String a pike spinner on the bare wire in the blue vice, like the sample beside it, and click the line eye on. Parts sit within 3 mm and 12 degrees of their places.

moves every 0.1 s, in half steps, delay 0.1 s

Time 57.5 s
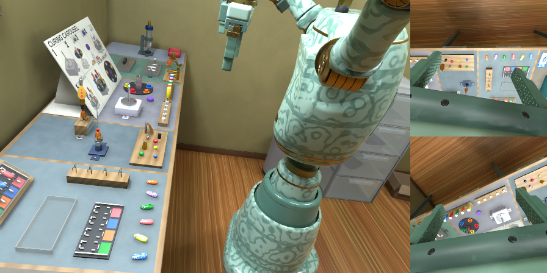C532 R524553508501600500478500403110e561502569 L523552419500600501479501402110e572495366

hold
B501501502
B504504506
L500500500 B508509511
R497500497 B512514517
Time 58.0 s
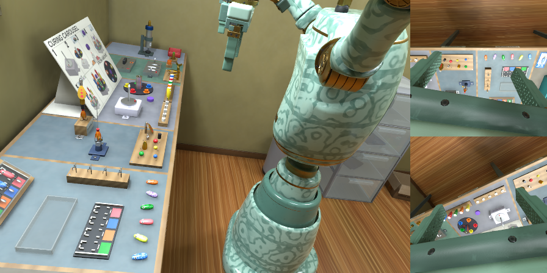C532 R522553506500600500479500402110e559502568 L523552417500600500480500402110e572495365

B516517522
L500500497 B519521527
B521524531
B523527535
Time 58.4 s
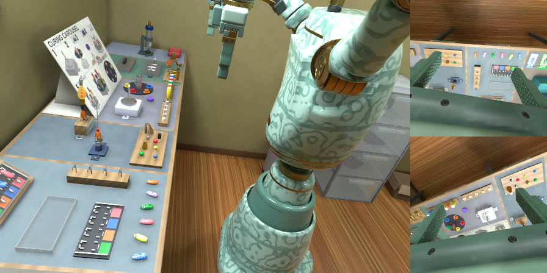C532 R511553492501600500486500401110e546502558 L518552404500600500487500401110e572495356

B525529537
B527531539
B527531540
B526531539
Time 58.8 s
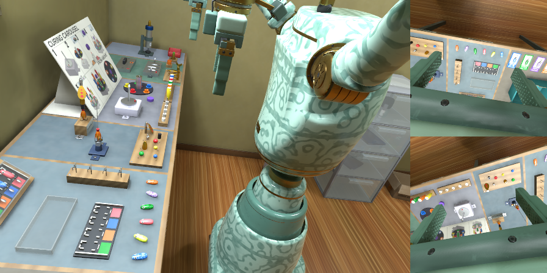C532 R497553469501600500497500400110e524502539 L514552382500600501499501400110e572495341

B526531539
B525529537
B524527535
B521524531
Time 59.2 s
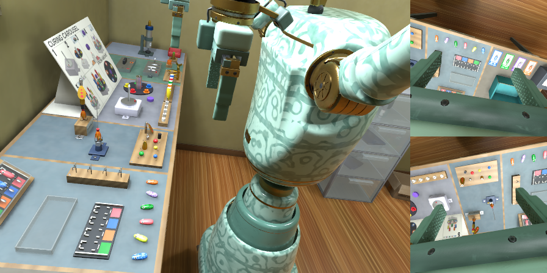C532 R485553444501600500509500400110e504502516 L512552359500600501510501401110e575495325

B518521527
B515517522
B512513517
B508508511
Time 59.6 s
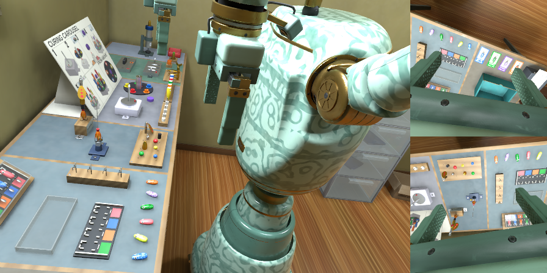C532 R479553426501600500516500401110e491502499 L513552344500600501518501402110e578495314

B504504505
hold
hold
hold
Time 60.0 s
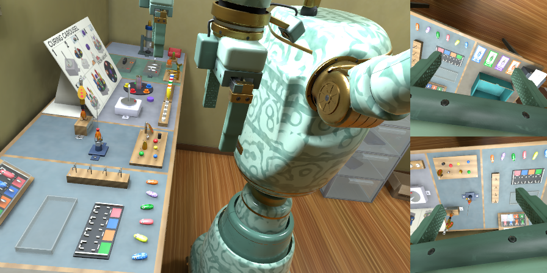C532 R478553423501600500518500402110e488502494 L513552342500600501519501402110e579495312

hold
R502516507500502500500
R505534515500506500500
R506556527500506500500
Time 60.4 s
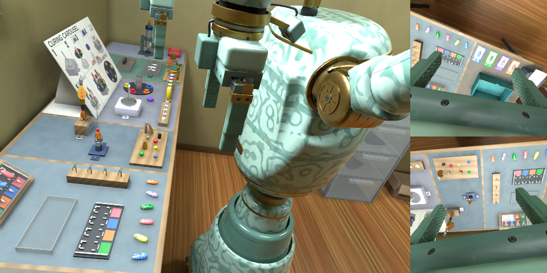C532 R478556424501600500517500401110e488503495 L513552341500600501519501402110e579495312

R506574532500506500500
R507586536500506500500
R508588539500506500500
R508588539500506500500
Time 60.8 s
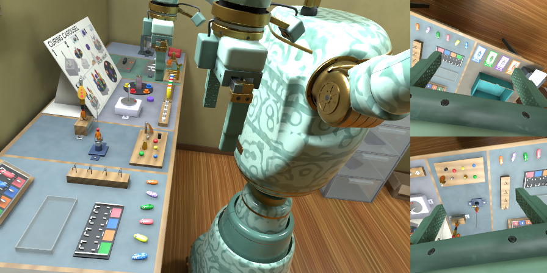C532 R480572431501600500512500401110e484511502 L512552342500600501519501402110e579495312

R509590538500506500500
R509590538500506500500
R507586536499506501500
R507576534499506501500
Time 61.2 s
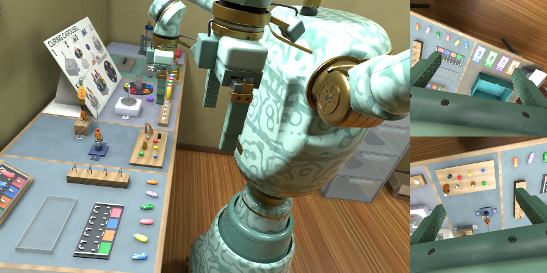C532 R482592439500600500507500400110e481522509 L513552342500600501519501402110e579495312

R507562528500506500500
R504544520500506500500
R503530511500506500500
R502514507
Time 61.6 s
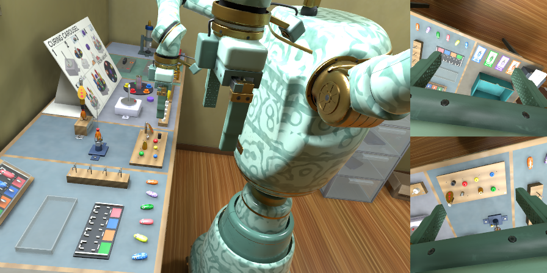C532 R483605445500600500503500400110e480530514 L513552342500600501519501402110e579495312

hold
hold
hold
hold
R499512510501502501460
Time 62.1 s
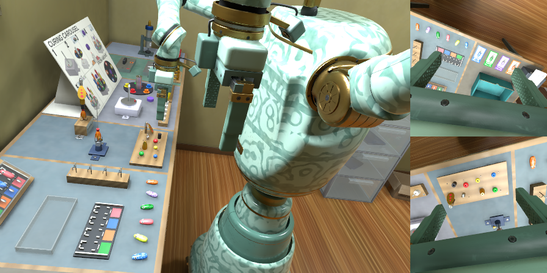C532 R483606445500600500502500400110e480531515 L513552342500600501519501402110e579495312

R497526524501506501460
R496542540500506500460
R495556553500504500460
R494566557500504500472
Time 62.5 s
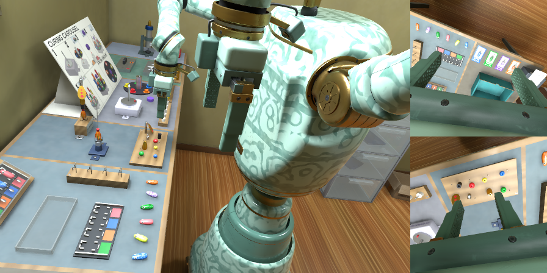C532 R482613452500600500498500400035e481534519 L513552342500600501519501402110e579495312

R496568555500506500500
R496564543500506500500
R497558527500506500500
R498542511
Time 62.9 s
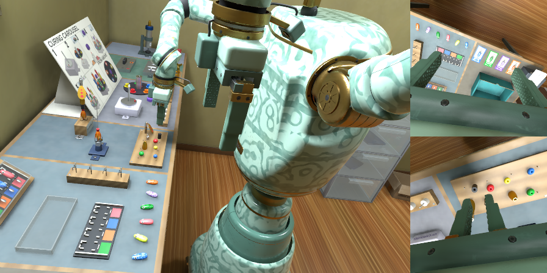C532 R481627462500600500495500400021e484542527 L513552342500600501519501402110e579495312

R499528504
R500514503500502500500
R501504501
hold
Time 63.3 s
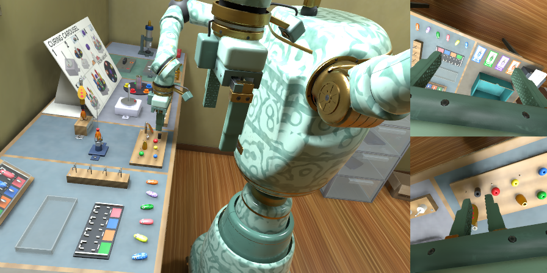C532 R481633463501600500493500400021e485546528 L513552342500600501519501402110e579495312

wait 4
R501498499
hold
R500498500
hold
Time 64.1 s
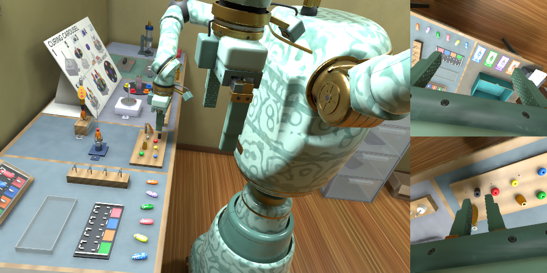C532 R481632463501600500493500400021e485546528 L513552342500600501519501402110e579495312

R501500501
R501510501
R502520504
R502526504
R500530503499500501500
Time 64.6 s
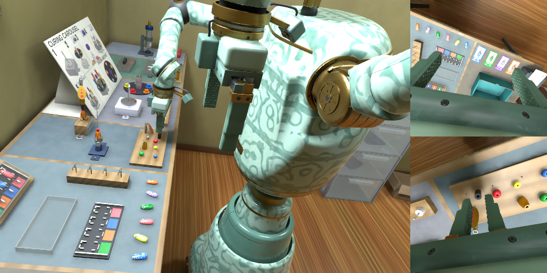C532 R481635464501600500493500400021e484547528 L513552342500600501519501402110e579495312

R501526501
R500516500
R501508499
hold
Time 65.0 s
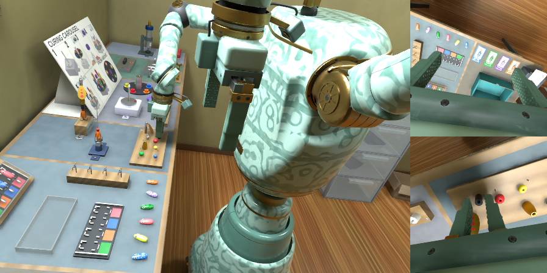C532 R481640464500600500493500400021e484550527 L513552342500600501519501402110e579495312

R500500500
R500500500501500501479
hold
R500498500500500500500
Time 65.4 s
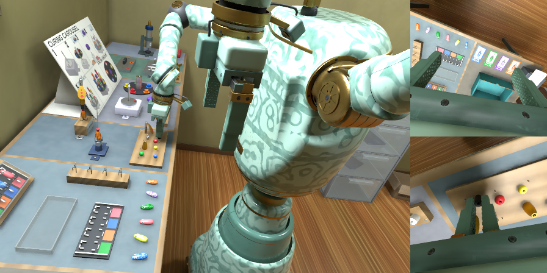C532 R481641464500600500493500400010e484551527 L513552342500600501519501402110e579495312

hold
hold
R501500501
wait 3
R500480500
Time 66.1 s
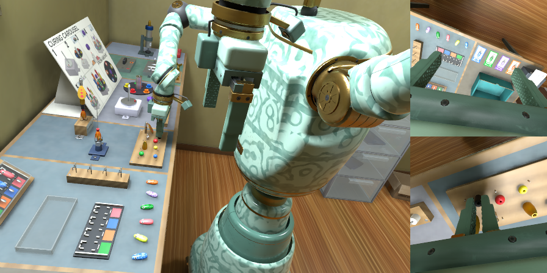C532 R481641464500600500493500400010e484551527 L513552342500600501519501402110e579495312

R500458500
R500434500500498500500
R496416496
R481406488501496499500
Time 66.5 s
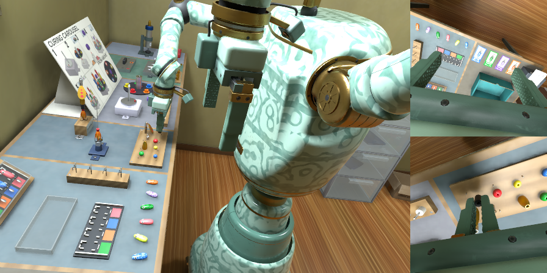C532 R481632464499600500493500400010e485546529 L513552342500600501519501402110e579495312

R466408480501496499500
R452416470
R440426462500496500500
R433432458
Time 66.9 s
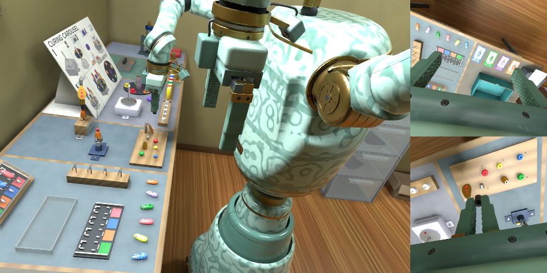C532 R474613460500600500495500400010e485535527 L513552342500600501519501402110e579495312

R433434458500496500500
R433434458
R431436457500496500500
R428442454
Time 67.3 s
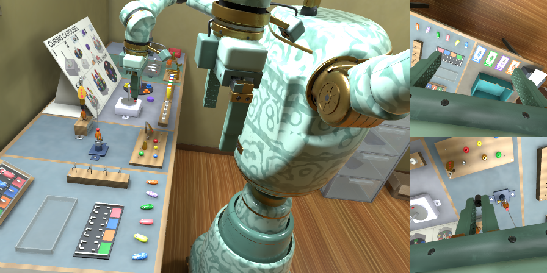C532 R459599451501600500498500400010e482527517 L513552342500600500519501402110e579495312

R427452455499498501500
R433470458499496501500
R440490465
R458506475501498501500
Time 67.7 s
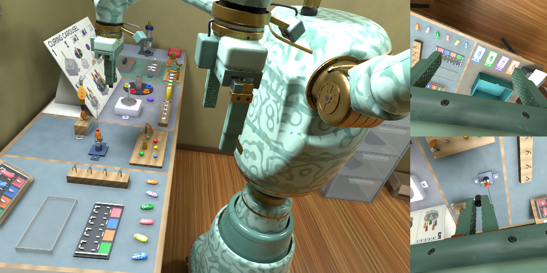C532 R444588441501600500501500400010e479523503 L513552342500600500519501402110e579495312

R475514486
R488510495
hold
R501500501499500501500
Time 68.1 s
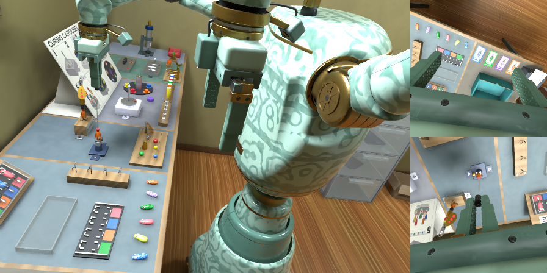C532 R437590437501600500502500400010e478525495 L512552342500600501519501402110e579495312

hold
hold
R500512500
R497522500
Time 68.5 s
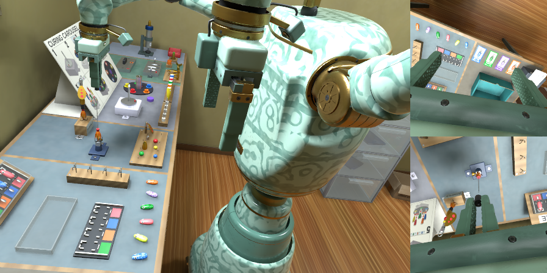C532 R437590437500600500502500400010e478525496 L513552342500600501519501402110e579495312

R497526500
R497524500
R500520500
R500514500
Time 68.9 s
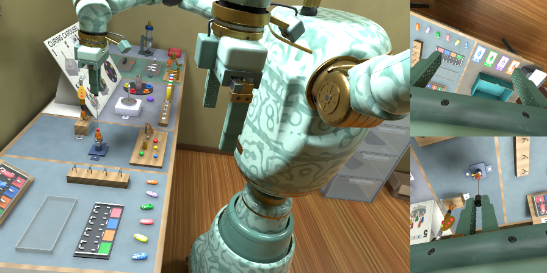C532 R437595437500600500502500400010e477528496 L512552342500600501519501402110e579495312

R500512500
R500510500
R501508501
hold
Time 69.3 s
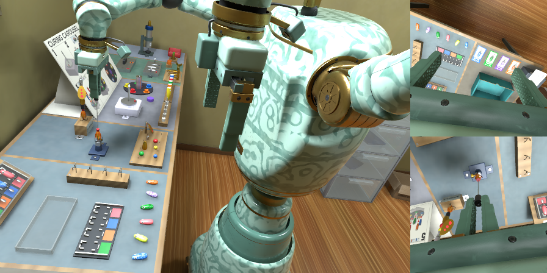C532 R437598437500600500502500400010e477530495 L513552342500600501519501402110e579495312

hold
hold
R501516499
R501536499
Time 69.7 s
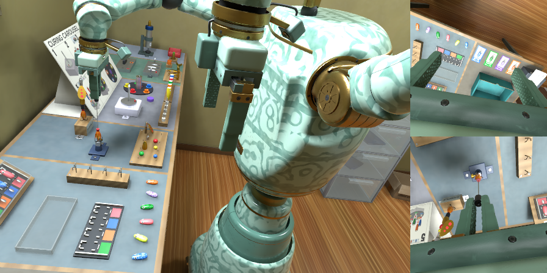C532 R437599437500600500502500400010e477530496 L513552342500600501519501402110e579495312

R500554500
R499562501
R500564500
R500560500
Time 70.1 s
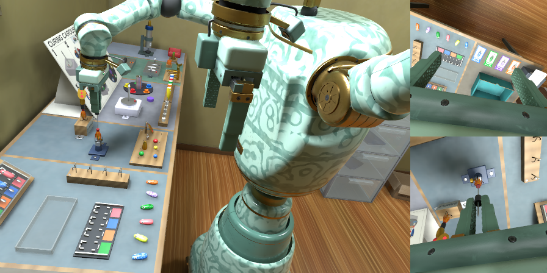C532 R437611437500600500502500400010e476536495 L513552342500600501519501402110e579495312

R500548500
R500532500500500500514
R500514500
hold
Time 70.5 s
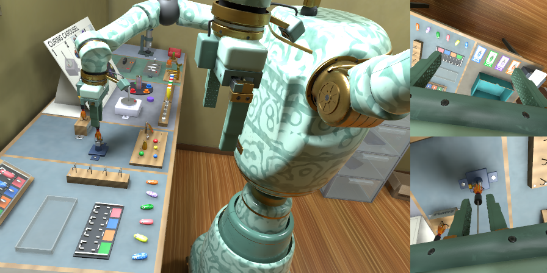C532 R437620437501600500502500400024e475542494 L513552342500600501519501402110e579495312

hold
hold
hold
R518496501
R538492502
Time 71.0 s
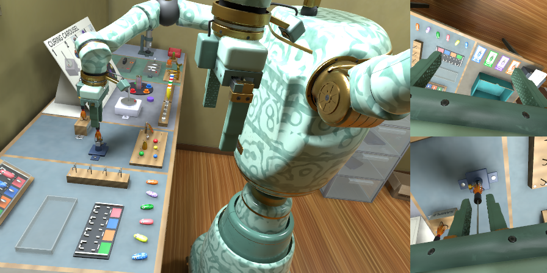C532 R437621437501600500502500400024e475543493 L513552342500600501519501402110e579495312

R561482507500498500500
R578472512500496500500
R584458517500494500500
R585448523500494500500
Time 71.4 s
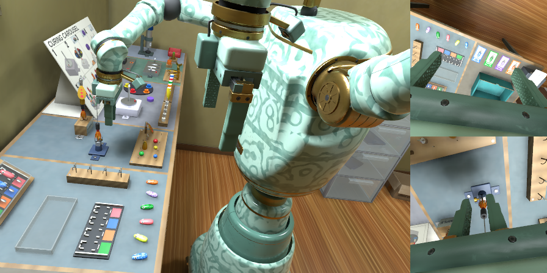C532 R449617438500600500503500400024e476539501 L513552342500600501519501402110e579495312

R581442527501494499500
R578452527501494499500
R563500522501494499500
R542552514
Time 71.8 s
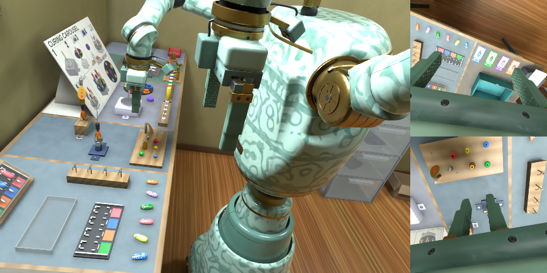C532 R466606443499600500508500400024e479530511 L513552342500600501519501402110e579495312

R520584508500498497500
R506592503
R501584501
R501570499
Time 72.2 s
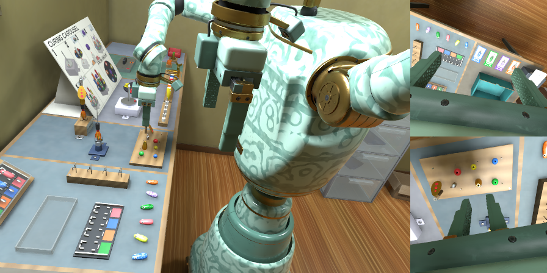C532 R472621445500600500510500401024e478539511 L512552342500600501519501402110e579495312

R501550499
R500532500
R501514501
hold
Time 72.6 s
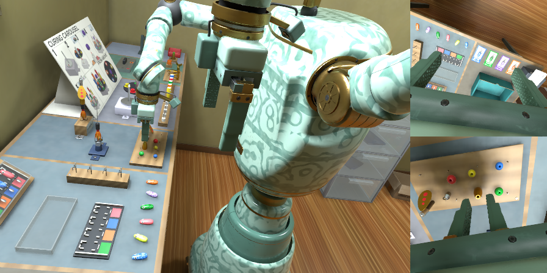C532 R472633445500600500510500401024e477546509 L513552342500600501519501402110e579495312

hold
R500500500
R497500503
R491496516500494500500
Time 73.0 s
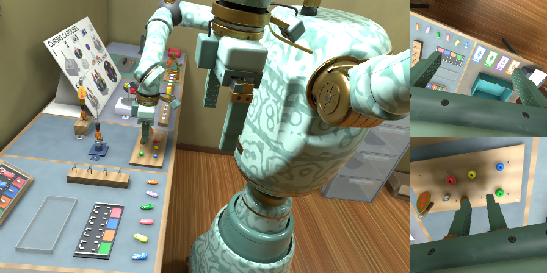C532 R472634445500600500510500401024e477546509 L513552342500600501519501402110e579495312

R484494529500490500500
R485496532500488500500
R487500526500490500500
R492502515500494500500
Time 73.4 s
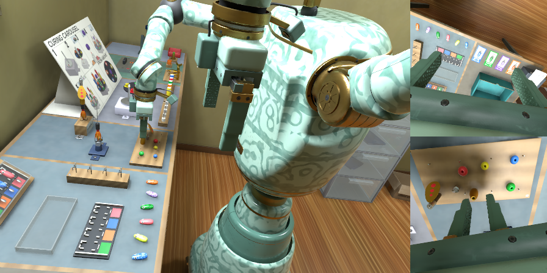C532 R469633451500600500517500401024e478545513 L513552342500600501519501402110e579495312

hold
hold
hold
R501508501
R504520501501498501500
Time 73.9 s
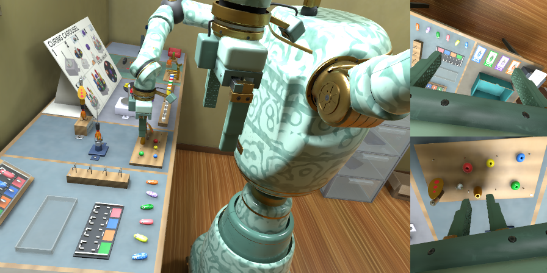C532 R468634452501600500519500402024e479545515 L513552342500600501519501402110e579495312

R504528501
R501528501
R500522500
R500516500
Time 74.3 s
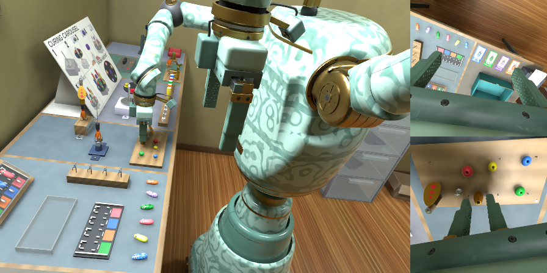C532 R469639452500600501520501402024e479548514 L513552342500600501519501402110e579495312

R500508500499500501500
hold
R501500501
hold
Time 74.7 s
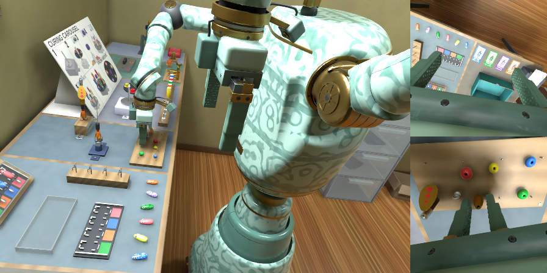C532 R469641452500600500520500402024e479550513 L513552342500600501519501402110e579495312

R500500500500500500475
hold
hold
hold
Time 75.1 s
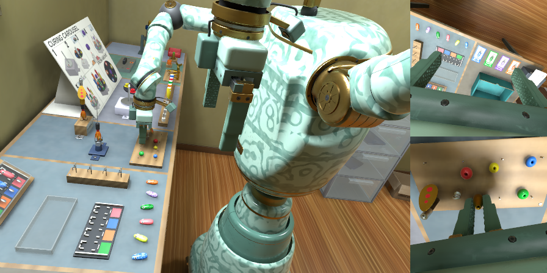C532 R468641452500600500520500402014e479550513 L513552342500600501519501402110e579495312

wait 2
R503482500
R503458500
R499432499500504500500
R496416499501506499500
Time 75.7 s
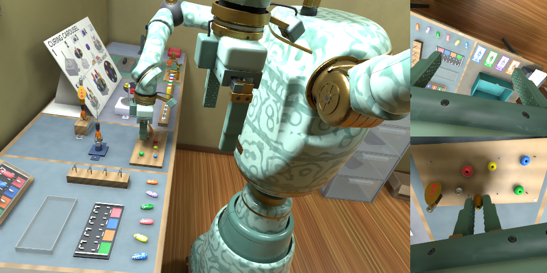C532 R469635452499600500519500402014e479547514 L513552342500600501519501402110e579495312

R487406494501506499500
R475402488500508500500
R462408482500508500500
R452410478501508499500
